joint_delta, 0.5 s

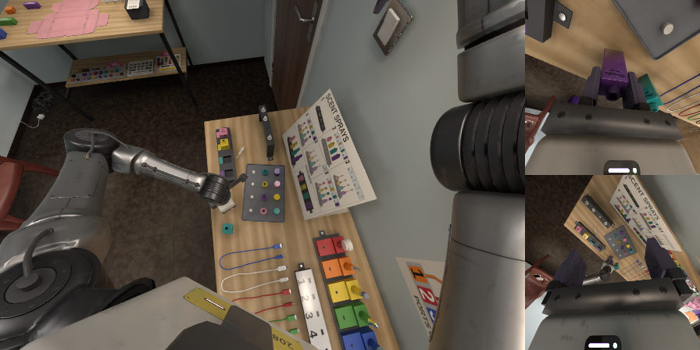R joints 106 -6 -62 41 75 -107 47, 640 44 591, 22 10 -97, 0 -99 -10, 94. L joints 55 54 -100 132 48 -77 51, 289 211 74, 0 0 -100, -55 -83 0, 36. Torso joints 388. Base. Head 24 69. Camera 211 23 751, 33 15 -93, 40 -91 0

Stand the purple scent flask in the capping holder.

R500500500499500500500500 L555524518510570487399464 B500500500
